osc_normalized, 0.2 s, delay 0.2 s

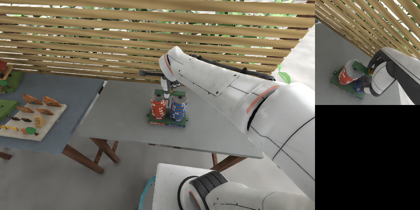R 494 175 263, 0 0 -100, 100 -1 0, 18, tips 24 38 155, 24 93 156, 9 62 102, -14 57 91, -30 56 82. Base. Camera 17 167 736, 63 8 -77, 12 -99 0

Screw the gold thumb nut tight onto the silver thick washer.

[0.039, -0.013, -0.019, 0.000, 0.000, 0.000, 0.73, 0.000, 0.000, 0.000, 0.000, 0.000, 0.000, 0.000, 0.000, 0.000, 0.000, 0.000, 0.000, 0.000, 0.000, 0.000, 0.000, 0.000, 0.000]
